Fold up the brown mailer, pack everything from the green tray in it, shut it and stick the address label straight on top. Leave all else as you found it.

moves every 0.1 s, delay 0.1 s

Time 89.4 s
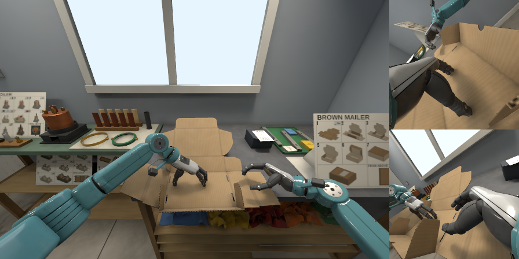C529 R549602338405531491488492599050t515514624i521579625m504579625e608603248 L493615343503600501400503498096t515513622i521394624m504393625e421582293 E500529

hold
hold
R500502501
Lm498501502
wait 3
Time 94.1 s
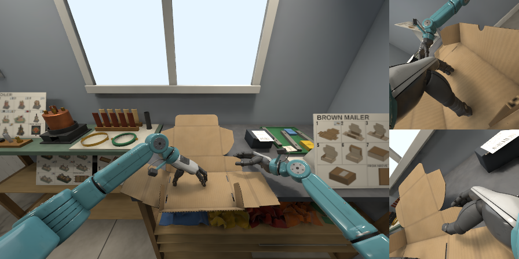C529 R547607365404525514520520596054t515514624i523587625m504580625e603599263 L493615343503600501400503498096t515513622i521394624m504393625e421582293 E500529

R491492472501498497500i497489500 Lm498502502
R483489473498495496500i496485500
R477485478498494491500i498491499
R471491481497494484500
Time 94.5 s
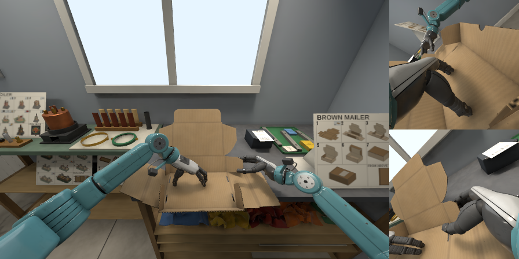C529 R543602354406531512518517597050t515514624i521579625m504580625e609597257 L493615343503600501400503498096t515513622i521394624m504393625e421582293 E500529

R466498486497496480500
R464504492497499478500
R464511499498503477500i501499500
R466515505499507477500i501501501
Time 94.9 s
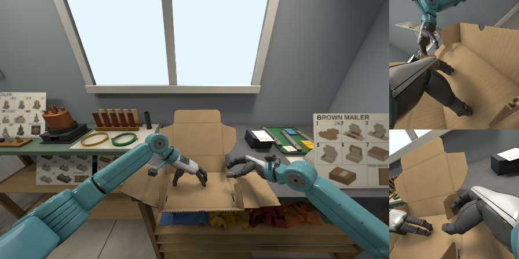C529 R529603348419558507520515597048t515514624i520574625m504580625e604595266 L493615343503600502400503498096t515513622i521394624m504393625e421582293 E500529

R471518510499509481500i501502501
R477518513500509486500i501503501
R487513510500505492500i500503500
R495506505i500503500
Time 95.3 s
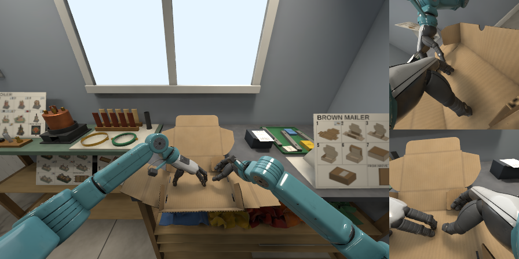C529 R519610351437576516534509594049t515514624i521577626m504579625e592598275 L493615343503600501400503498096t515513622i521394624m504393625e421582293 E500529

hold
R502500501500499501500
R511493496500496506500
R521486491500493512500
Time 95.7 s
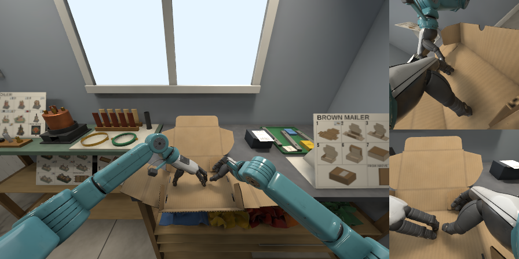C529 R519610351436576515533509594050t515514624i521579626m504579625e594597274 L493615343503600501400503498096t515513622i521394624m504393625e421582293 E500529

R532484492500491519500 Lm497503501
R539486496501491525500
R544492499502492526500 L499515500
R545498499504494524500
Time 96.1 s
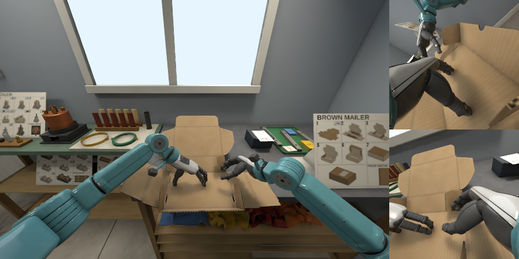C529 R532603348416554507518515597050t515514624i521579626m504579625e609594261 L493615343503600501400503498096t515513622i521394624m504393625e421582293 E500529

R542502494506494519500
R537504490507494514500
R522503493505496507500
R508502498
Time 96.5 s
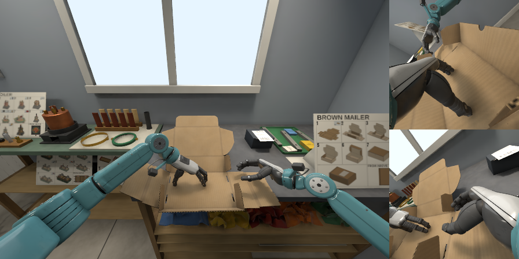C529 R548602344405532503507510599050t515514624i521579626m504579625e615595250 L493615343503600502400503498096t515513622i521394624m504393625e421582293 E500529

hold
R500502502500500501500
hold
hold
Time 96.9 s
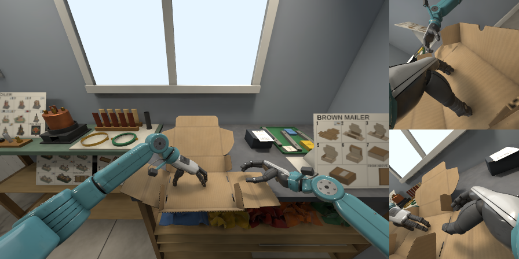C529 R549602344405531503506509599050t515514624i521579626m504579625e614595250 L493615342503600501400503498096t515513622i521394624m504393625e421582293 E500529

Lm498503502
hold
hold
hold
hold
hold
Lt502495501
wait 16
R498493512496496506500t500496500i500504500m500504500
R496484523493493514500t500491500i500509500m500509500
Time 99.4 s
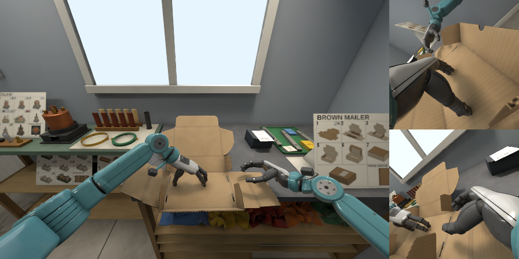C529 R548601345404528500504511599051t515514624i521580626m504580625e613596252 L493615343503600502400503498096t515513622i521394624m504393625e421582293 E500529

R495478530491491518500t500486500i500514500m500514500
R493477530491490519500t500483500i500517500m500517500
R489481526492491516500t500482499i500514500m500518500
R484488519494494512500t500487498i500509499m500513500
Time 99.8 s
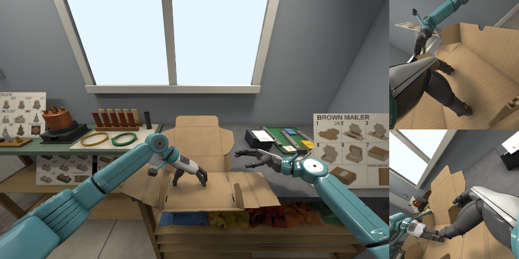C529 R545590356401501485486521597090t515494625i521600626m504599625e601596268 L493615342503600501400503498096t515513622i521394624m504393625e421582293 E500529

R476496511496497507500i500506499 Lm498504501
R471503504i500504499
R476507494
R486507485
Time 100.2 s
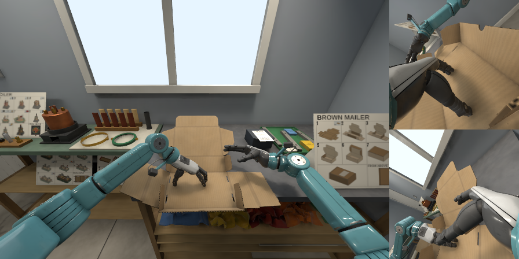C529 R535589357402495482481524595096t515488623i521605624m504606625e596598271 L493615342503600501400503498096t515513622i521394624m504393625e421582293 E500529

R495504477500501499500
R498502472500503499500e521505471
R498503469500506497500 Lm498504502
R496506468500508496500
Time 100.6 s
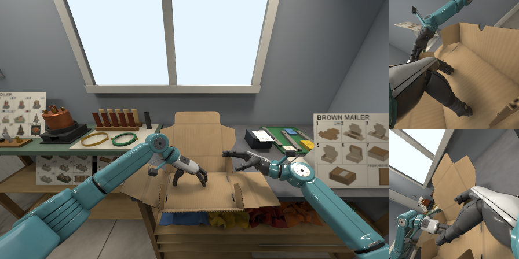C529 R533590346401497487487523596096t515488623i521606624m506607625e604600260 L493615343503600501400503498096t515513622i521394624m504393625e421582293 E500529

R495509468499508495500
R496512470500507496500m497499500
R497515477508504498500
R499516486515502500500m497499500
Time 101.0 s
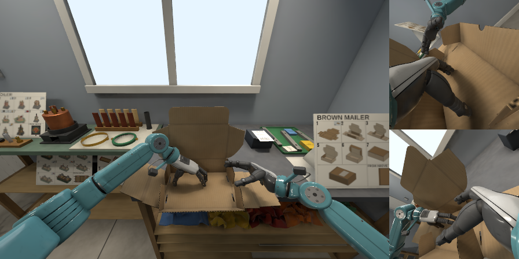C529 R531594334400503497498518598096t515488623i521606624m505606625e611600247 L493615343503600502400503498096t515513622i521394624m504394625e421582293 E500529

R500512495511501500500 Lm498504502
R501506500504500500500
R501503502
hold
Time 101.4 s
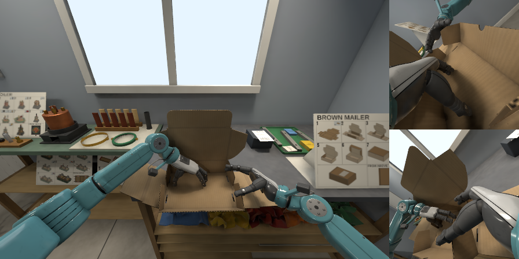C529 R531596332400504498498507600096t515488623i521606624m504606625e608604243 L493615343503600502400503498096t515513622i521394624m504394625e421582293 E500529

hold
hold
R500504505502500500500t500508502i500498501m499497500
R500506508504500500500t500514501i500492501m500491500
R500506510504500500500t500514501i500489501m500488500
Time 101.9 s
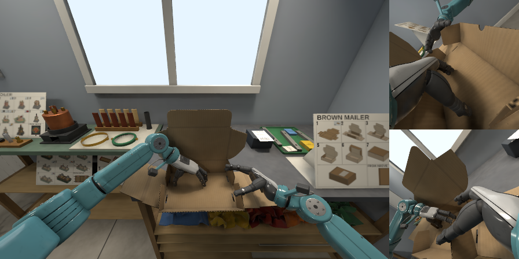C529 R531596333400504498498503600093t516494624i521602625m505602625e606606244 L493615343503600502400503498096t515513622i521394624m504394625e421582293 E500529

R500506511504500500500t499499500i500490500m499489500
R500506510505500500500m499495500
R500507508506500500500t498508500i500502500
R500509506505500500500t498529499i500494502m499496500
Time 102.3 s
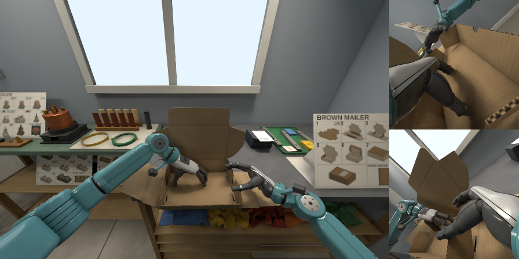C529 R531597336400504499498495600080t519497625i521593626m506591625e601610245 L493615343503600502400503498096t515513622i521394624m504393625e421582293 E500529

R500510505504500500500t499542495i499482502m499490499
R500512504t499538492i499476500m498487499
R500513503t498516496i500481496m498492499 Lm499504502
R501513503t498494501i500496497m498500500
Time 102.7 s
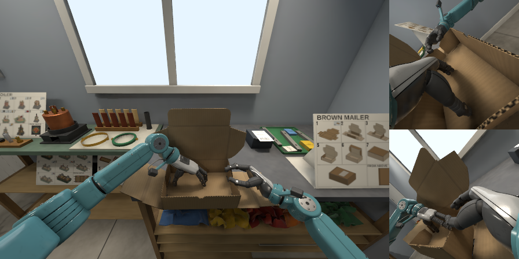C529 R531599337400504499498490599019t519540620i520570626m506578624e598612245 L493615343503600502400503498096t515513622i521394624m504393625e421582293 E500529

R501514503t497480505i500508500m498507501 L499513500
Rt496476505i500514501m498509501 L499500499
Rt495479503i501512501m497509501 L499485498
Rt494483501i501508500 L500466497t501499500
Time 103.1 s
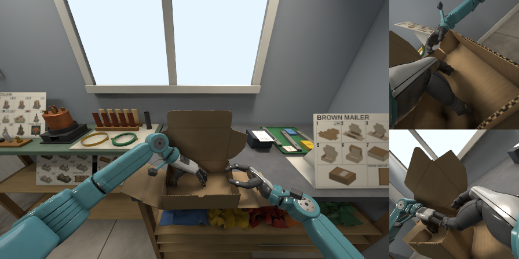C529 R531599337400504499499489599044t522523625i521581626m508583625e597612245 L492613341502600500400502497096t516509623i521394624m503396627e421581293 E500529

Rt493486500i500506500m496506500 L499453496499499501500t499503500m501499499
Rt493488500 L495454496498498501500m501497498e494476507
R500512501t492489500i500503500 L489460496496496500500t499503500
Rt492490500m496504500 L477469495493492499500
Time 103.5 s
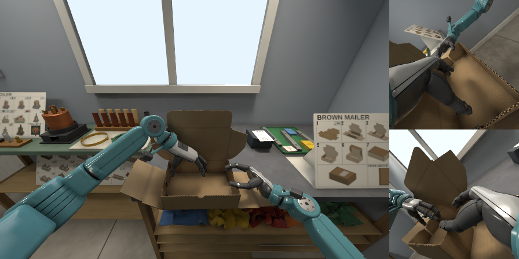C529 R531600337400504499499489599057t524514625i521587626m508586625e597612245 L490594339501600498400501494096t516512623i521394624m504395625e418572296 E500529

Ri500502499 L466476494490488498500
Rt491492499 L458480494488486498500
Rt491492499 L456482494488485498500
Ri500501500 L460485494489486499500
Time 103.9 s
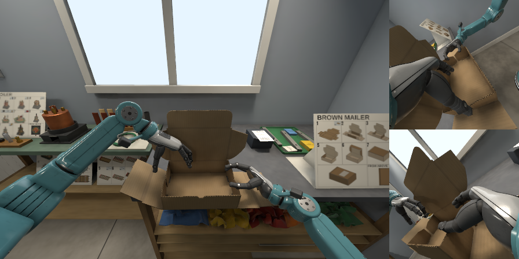C529 R531599337400504499499490599061t524511625i521588625m508587625e597612245 L474584336506599484403502475096t516512623i521394624m504394625e406570292 E500529

L466488495490489499500
L480493498493494499500
Ri500501500 L493498500497498500500
Rm496503500
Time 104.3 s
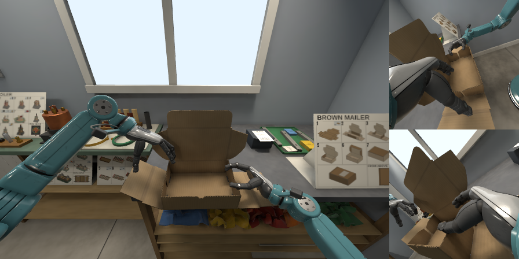C529 R531600337400504499499490599063t524510625i521589625m508587625e597612245 L465581333510597476407500464096t516512623i521394624m504394625e400569289 E500529

L501501502
hold
hold
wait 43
R500512502m497503500 L486500498495489495500t500488502i500510501m500505500
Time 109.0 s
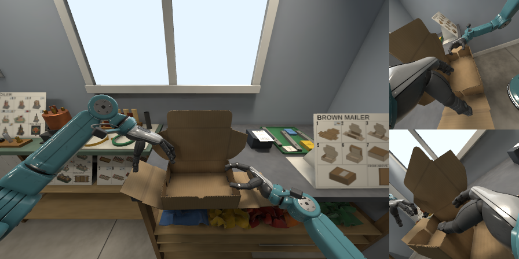C529 R531600337400504499499490599063t524510625i521589625m508587625e597612245 L465581333509597476406500465096t516512623i521394624m504394625e401569289 E500529

R501512503499499501500t491492499i500502500m497504500 L471498494490479489500t500483502i500515501m500511500
R500511503t491491499i500503500m497505500 L462497491488473486500t500483501i500515501m500512500e457511463
R499511503499499500500 L462497490487472486500t500487500i500513500m500512500
Rt490491499m496505500 L462497490487472486500t499488500i500513500m500512500
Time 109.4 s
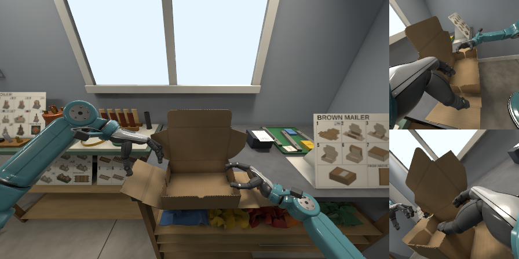C529 R531599338400503498498489599068t524508625i522591625m509589625e597612246 L454579330532590470422506438073t516495624i521410625m504405625e385573275 E500529

R500512502t488491499m495505500 L462498490487472485500t499486500i500512500m500512500
R500512501t486491499m494504500 L462499489487471485500t500487500i500512500m500512500
Rt484491499m493504500 L464500489487472485500t500490500i500512500m500512500
Rt483492498 L470504491489476484500t500492500i500505500m500512500
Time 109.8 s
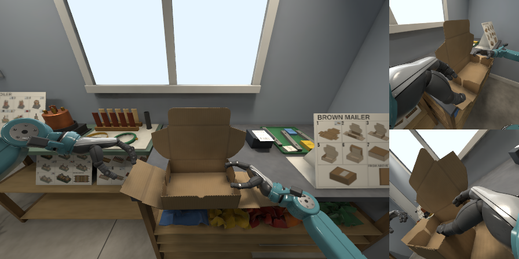C529 R531599338400504498498488599074t523503625i522592625m509593625e597612246 L439577325562574474456506410042t515480624i521426625m504420625e370572253 E500529

Rt482493497m492502500 L477508493492480483500t500498500i500505500m500511500e479474450
Rt484493498 L482511495494484485500t500497500m500505500e484468459
Rt492500500i499497501m496499500 L488511497496488488500t500499500i500502500m501500500
Rt495506500i499495501m497497500 L494512499497491489500t501491498i500506499m500501499
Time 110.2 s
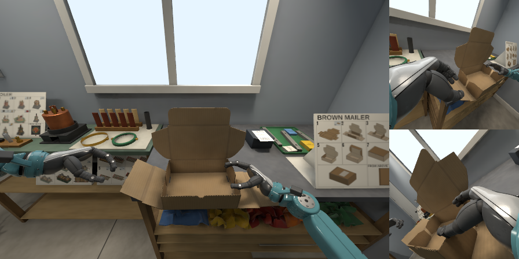C529 R531599339400504498498488599077t520501625i521592625m507594625e597612247 L430579322582555487483503401029t515475625i521432625m504431625e364561236 E500529

Rt495510500i500493501m497496500 L496512500498492490500t500499500i500501500m500501500
Rt494509500i500493500m496496500 L496512500498492490500t501494499i500504499m500503500e499502488
Rt494503500i500498500m496499500 L496514499498492489500t500503501i500498501m500501501e502523484
Rt493498500i500502500m496502500 L493525498498491486500e509550479
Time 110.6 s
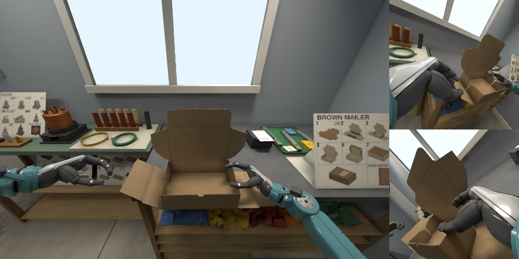C529 R531599338400504498497488599060t523511626i521584626m508588625e596612246 L429583322591542497495502400021t516471624i521435625m504433625e363561230 E500529

Rt493495499i500505500 L493536496499490482500e517563475
Rt493494499m496503500 L495542496499491482500i500499500
Rt492494499i500503499m496503500 L497539496500494486500
Rt492494499i500503499m496503500 L499525498500498492500
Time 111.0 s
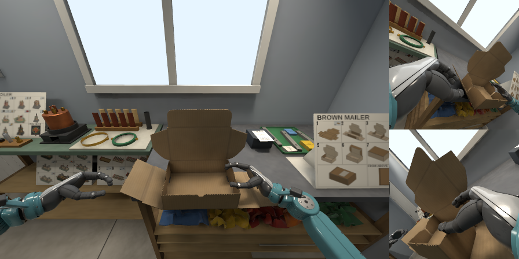C529 R531599338400504498498488599064t523510625i521589626m508589625e596612246 L426596320598519509509500400026t515473625i521433626m504432626e372586221 E500529

Rt492494499m496503500
L500502501500500500500
Rt493494500
Ri500501500m496502500
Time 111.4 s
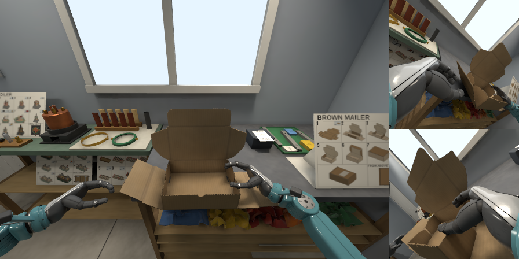C529 R531599338400504498498488599067t523508625i521591625m508590625e596612246 L426600320598515510510500400026t515473625i521433626m504433626e373589220 E500529

L507504502
Rt492495499 L520510502
L530511504500501502500
L532504505499502506500
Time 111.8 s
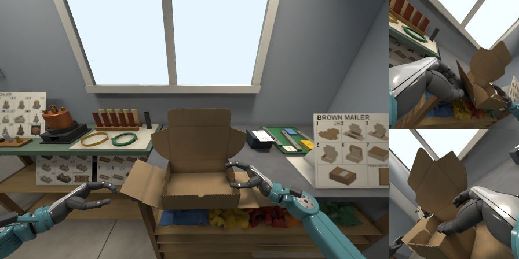C529 R531599338400504498498488599069t523507625i521591625m508591625e596612246 L432603320598515509510500400026t515474625i521433626m504433626e374591222 E500529

L530493507500504512500
L528481509502508517500
L525475510505512520500
L522475511510517520500
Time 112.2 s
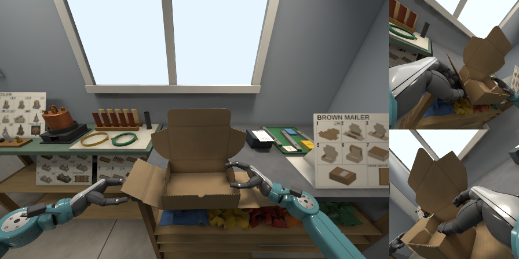C529 R531599338400504498498488599069t523507625i521591625m508591625e596612246 L444599322594533501500503400026t515474625i521433626m504433626e368577235 E500529

L521478511516523519500
L524482511520526516500
L527485510523526513500
L529488509525526511500
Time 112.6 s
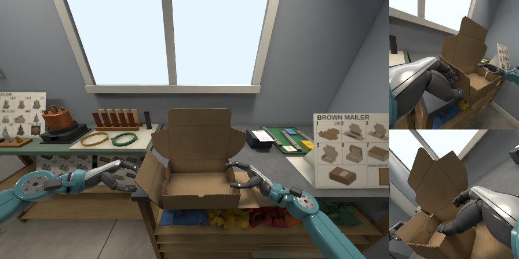C529 R531599338400504498498488599069t523507625i521591625m508591625e596612246 L453591325580558484465523409026t515474625i521433626m504433626e375583251 E500529

L529491508526525509500i500499500
L525494510528524506500
L519498512528524505500
L515500514529523505500i500498500
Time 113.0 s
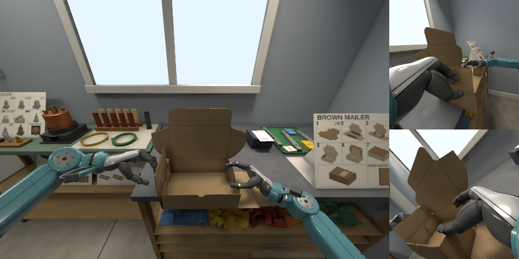C529 R531599338400504498498488599069t523507625i521591625m508591625e596612246 L463588329566574483433547442025t515474625i521434625m504433626e387588267 E500529

L513502515529523506500
L516506517527521511500i500498500
L518511518523518518500m500499500
L517519514514512526500
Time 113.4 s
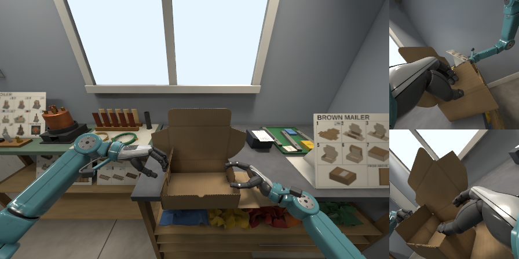C529 R531599338400504498498488599069t523507625i521591625m508591625e596612246 L469589335552586496415551487025t515474625i521434625m504433625e398586280 E500529

L513527509506505530500m500499500
L508532508504500527500i500498501
L504533511507498521500
L501531514510498514500i500501500
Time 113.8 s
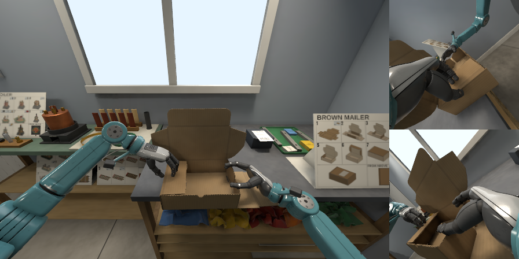C529 R531599338400504498498488599070t523507625i521592625m508591625e596612247 L472600340516599504401516499027t515474625i521431626m504432625e403580287 E500529

L500528515512498510500
L500526515513498508500
L500523515513499507500i500501500
L500516510508499504500i500502500m500502500
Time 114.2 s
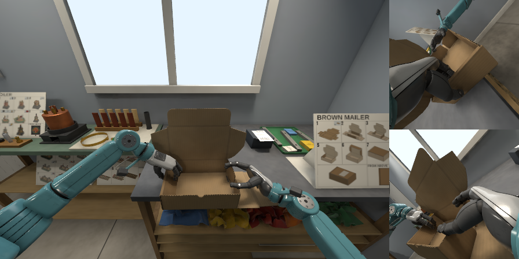C529 R531599338400504498498488599070t523507625i521592625m508591625e596612246 L472610346501598521400502498027t515474625i521431626m504432625e404582286 E500529

Li500503500
Lm500502499
L498502502i500504499
Lm500502499
L497503503t500494500i500503499m500501500
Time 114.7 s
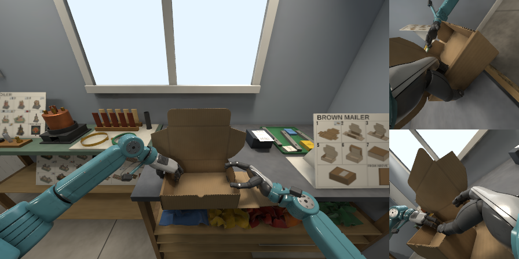C529 R531599338400504498498488599070t523507625i521592625m508591625e596612246 L472613347499597526400500498027t515474625i521431626m504432625e404583286 E500529

L496504506i500502500m500500501
L496504507t500498500m500501500
L495504505t501486496i499513497m500507498
Lt502473489i499523492m500512495
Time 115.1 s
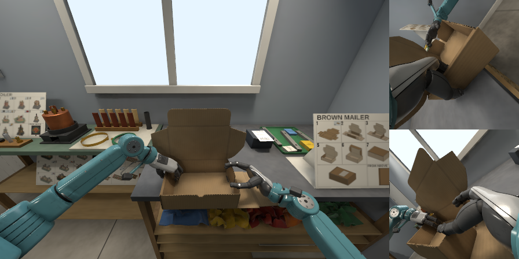C529 R531599338400504498498488599070t523507625i521592625m508591625e596612247 L472613349499597526400500498025t516471625i522430626m504431626e404583286 E500529

L495503503t504464483i498529489m500516494
hold
L498501502t504469484
Lt504473486i501517493
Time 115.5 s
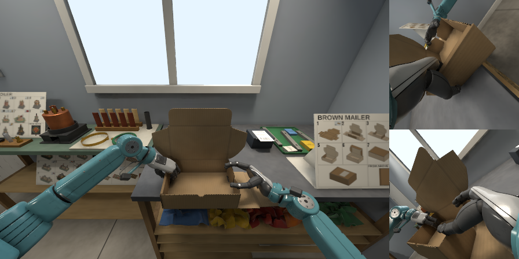C529 R531599338400504498498488599070t523507625i521592625m508591625e596612246 L470614349499597526400499498003t515460621i519442622m504441622e404583285 E500529

Lm501507498
hold
Lt503471486i498520492m501509497
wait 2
Lt503470484m500509496
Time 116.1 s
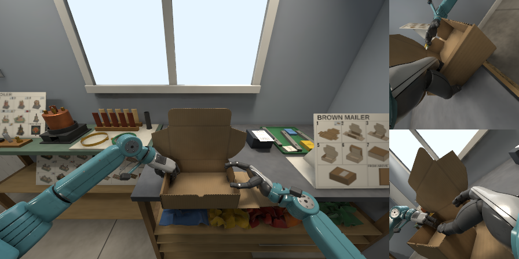C529 R531599338400504498498488599070t523507625i521592625m508591625e596612246 L470614349499597526400500497003t516461623i522443624m505442623e404583285 E500529

L501501500501500500500t503472486i498517492
L501500501510500500500t502479490i499512495m499506497
L501500501520500500500t501483493i499510496m499505498e482506485
L500499501525500500500t501486495i500508497m500504498
L500499501525500500500t500488496i500506498m500504498
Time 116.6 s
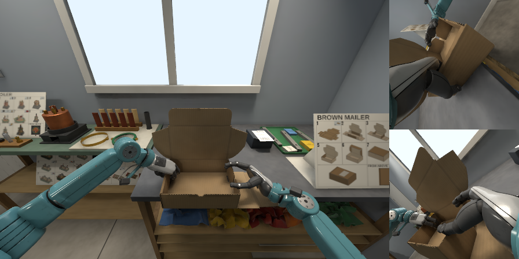C529 R531599338400504498498488599070t523507625i521592625m508591625e596612246 L470613350499590543400500497004t516461623i521443624m504441624e398585280 E500529

L499501502525500501500t500490496
L499503503524500501500t500491497i500505499m500504498
L499507503516500500500t500492497
L499513501t498492497i499505498m500503498
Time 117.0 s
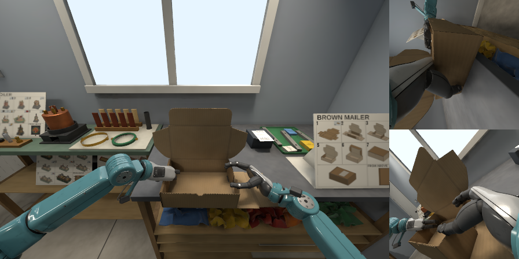C529 R531599338400504498497488599070t523507625i521592625m508591625e596612246 L470612351498571571400500497005t517462623i521442625m504441624e394590273 E500529

L499516501t497491497i499505498m500505498
L498515501502501501500t499489497i499506498m500502500
L498514501
hold
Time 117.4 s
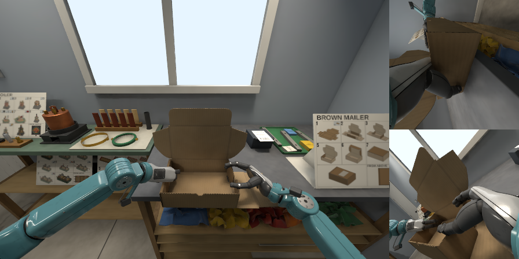C529 R531599339400504498497488599070t523507625i521592625m508591625e596612247 L470612351498571571400500497005t516462623i520442624m504441624e394590274 E500529

hold
L500502502500500500500
hold
hold
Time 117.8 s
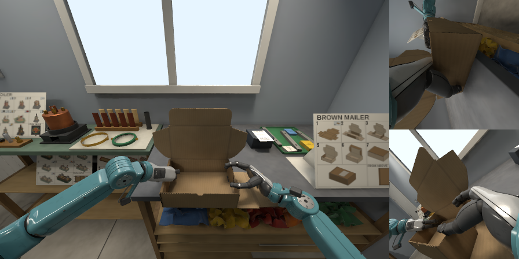C529 R531599338400504498497488599070t523506625i521592625m509591625e596612246 L471612351497572569400500496005t516462624i520442625m504441624e395589274 E500529

hold
L500501501500500500500
hold
hold
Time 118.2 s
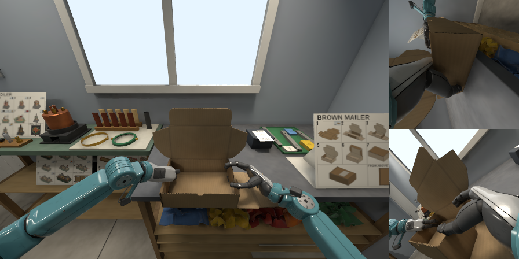C529 R531599338400504498497488599070t523506625i521592625m509591625e596612246 L471612351497572570400500496005t516462624i520442625m504441624e394590274 E500529

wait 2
L500505502501501500500t500495498i500503499m500501499
L499511501504501500500t499500500i500501500m500501500
L499513501505501500500t500501500i500499500m500499500
L498514501t500501500i500498500m500498500
